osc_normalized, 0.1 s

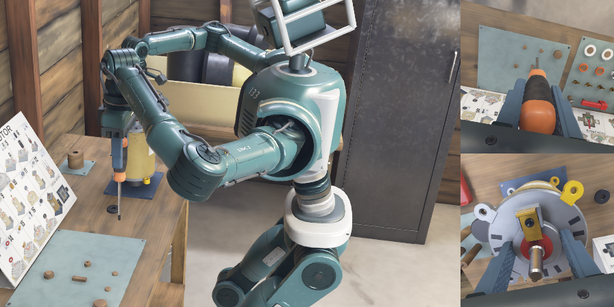R 480 -198 229, 0 -1 -100, 0 100 -1, 56. L 383 299 343, 1 0 -100, 1 100 0, 29. Base. Camera 61 1409 921, 7 -90 -43, -99 -11 7

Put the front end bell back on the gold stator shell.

[-0.006, 0.003, -0.007, 0.000, 0.000, 0.000, 0.17, 0.000, 0.000, 0.000, 0.000, 0.000, 0.000, 0.99, 0.000, 0.000, 0.000]
